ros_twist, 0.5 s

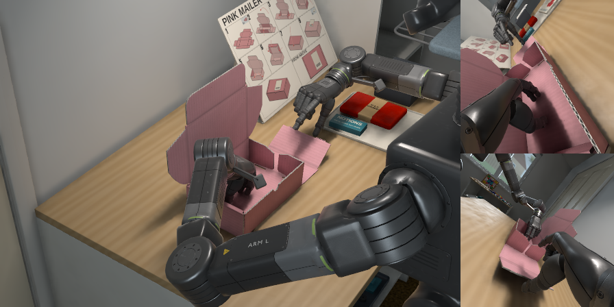R 507 -250 71, 2 59 -81, 2 81 59, 61, tips 16 -4 124, 15 98 125, 6 44 74, -10 40 66, -21 39 59. L 503 18 18, 15 0 -99, -15 99 -2, 44, tips 15 -21 124, 24 -82 126, 7 -77 125, -10 -40 66, -21 -39 60. Base. Camera -302 944 1044, 54 -60 -59, -75 -67 0

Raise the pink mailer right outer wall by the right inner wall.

right_twist: {linear: {x: 0.002, y: 0.009, z: -0.014}, angular: {x: 0.16, y: 0.00, z: -0.08}}
right_gripper: {position: 0.061}
right_thumb: {thumb_x: -0.002, thumb_y: -0.001, thumb_z: 0.000}
right_index: {index_x: 0.000, index_y: 0.000, index_z: 0.000}
right_middle: {middle_x: 0.000, middle_y: 0.000, middle_z: 0.000}
right_ring: {ring_x: 0.000, ring_y: 0.000, ring_z: 0.000}
right_little: {little_x: 0.000, little_y: 0.000, little_z: 0.000}
left_twist: {linear: {x: 0.001, y: 0.000, z: -0.001}, angular: {x: 0.00, y: 0.00, z: 0.00}}
left_gripper: {position: 0.063}
left_thumb: {thumb_x: 0.001, thumb_y: 0.010, thumb_z: -0.002}
left_index: {index_x: -0.001, index_y: 0.011, index_z: 0.001}
left_middle: {middle_x: 0.000, middle_y: 0.000, middle_z: 0.000}
left_ring: {ring_x: 0.000, ring_y: 0.000, ring_z: 0.000}
left_little: {little_x: 0.000, little_y: 0.000, little_z: 0.000}
cmd_vel: {linear: {x: 0.000, y: 0.000}, angular: {z: 0.000}}
